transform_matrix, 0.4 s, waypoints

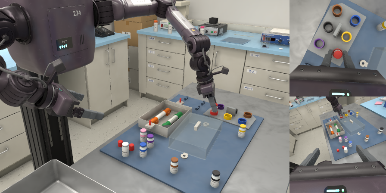R 351 -142 1072, 19 84 -51, 95 -28 -11, 110. L 545 398 898, 36 14 -92, 35 -94 0, 32. Base. Camera 868 -600 1420, -52 74 -43, 82 57 0
right matrix: 0.239 0.952 0.190 0.351 0.467 -0.284 0.837 -0.142 0.851 -0.111 -0.513 1.072; gripper: 0.110
left matrix: 0.864 0.349 0.361 0.545 0.321 -0.937 0.138 0.398 0.387 -0.004 -0.922 0.898; gripper: 0.032
base: 0.000 0.000 0.000

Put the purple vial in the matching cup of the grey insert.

right matrix: 0.239 0.952 0.190 0.351 0.466 -0.284 0.838 -0.142 0.852 -0.112 -0.512 1.073
left matrix: 0.885 0.286 0.367 0.538 0.260 -0.958 0.119 0.371 0.386 -0.010 -0.923 0.952
